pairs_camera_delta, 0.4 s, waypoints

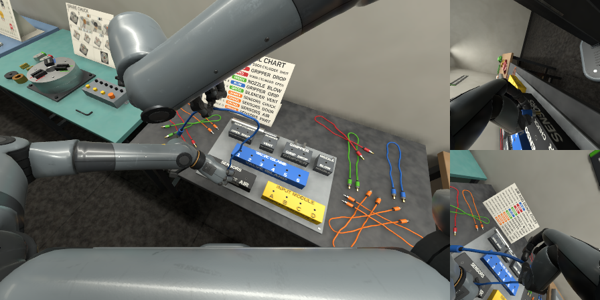R -30 -101 444, 32 60 73, 36 -79 50, 0, tips 17 36 108, 24 53 110, 6 45 64, -14 43 56. L -2 98 689, 40 13 91, -74 -54 40, 6, tips 16 -37 122, 25 -60 125, 6 -58 124, -13 -52 121. Base. Head 0 57. Camera 713, 0 -54 -84

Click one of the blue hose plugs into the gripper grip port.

R: position x=+0 y=+0 z=+0 thumb thumb_x=+1 thumb_y=+7 thumb_z=-3 index index_x=-1 index_y=-7 index_z=-5 middle middle_x=+0 middle_y=+0 middle_z=+0 ring ring_x=+0 ring_y=-1 ring_z=+1 | L: position x=+0 y=+0 z=+0 grip=-6 thumb thumb_x=+6 thumb_y=-33 thumb_z=-16 index index_x=-2 index_y=+24 index_z=-11 middle middle_x=+0 middle_y=+12 middle_z=-6 ring ring_x=+0 ring_y=+0 ring_z=+0
